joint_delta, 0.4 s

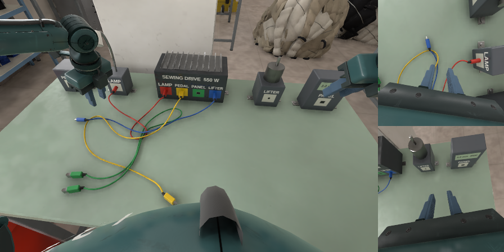R joints 76 67 -61 116 73 -83 37, 497 -296 1008, 50 7 -86, 15 -99 0, 30. L joints 107 52 -117 92 86 -80 109, 516 348 907, 10 22 -97, 93 -36 1, 30. Torso joints 349. Base. Head 7 48. Camera 107 10 1275, 66 8 -74, 12 -99 0

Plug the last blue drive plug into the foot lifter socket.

L474574486416545516566500 B500500500
